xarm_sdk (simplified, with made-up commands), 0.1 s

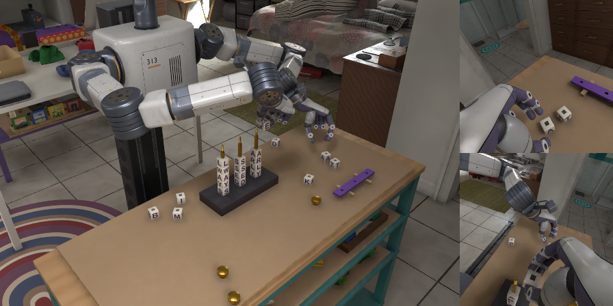R 510 62 1037, -41 0 -91, 0 100 0, 19, tips 15 29 124, 24 64 125, 7 63 125, -10 42 56, -22 41 51. L 520 315 889, 36 -18 -92, -45 -89 0, 36, tips 15 -21 124, 24 -72 126, 6 -72 125, -10 -40 66, -22 -40 59. Base. Camera 1189 -668 1564, -63 56 -53, 67 74 -1
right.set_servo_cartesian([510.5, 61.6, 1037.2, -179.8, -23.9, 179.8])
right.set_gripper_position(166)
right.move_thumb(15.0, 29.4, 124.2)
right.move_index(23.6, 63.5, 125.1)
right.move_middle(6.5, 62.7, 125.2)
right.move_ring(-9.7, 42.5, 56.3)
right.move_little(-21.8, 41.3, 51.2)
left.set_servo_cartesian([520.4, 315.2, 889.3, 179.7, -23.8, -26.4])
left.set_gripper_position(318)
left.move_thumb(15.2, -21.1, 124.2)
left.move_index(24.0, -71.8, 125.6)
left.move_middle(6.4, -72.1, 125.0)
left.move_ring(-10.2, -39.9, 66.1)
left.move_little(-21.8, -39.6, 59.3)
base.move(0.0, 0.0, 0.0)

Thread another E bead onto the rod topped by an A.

right.set_servo_cartesian([510.5, 61.6, 1037.1, -179.8, -23.9, 179.8])
right.set_gripper_position(37)
right.move_thumb(16.9, 50.1, 117.5)
right.move_index(22.3, 54.0, 122.2)
right.move_middle(6.0, 52.0, 121.2)
right.move_ring(-9.9, 41.9, 56.4)
right.move_little(-21.2, 40.5, 52.0)
left.set_servo_cartesian([520.4, 330.0, 883.3, 179.7, -23.8, -19.9])
left.set_gripper_position(319)
left.move_thumb(15.4, -20.9, 124.2)
left.move_index(24.0, -71.9, 125.5)
left.move_ring(-10.3, -39.9, 66.0)
left.move_little(-21.5, -39.6, 59.4)
base.move(0.0, -0.2, 0.0)
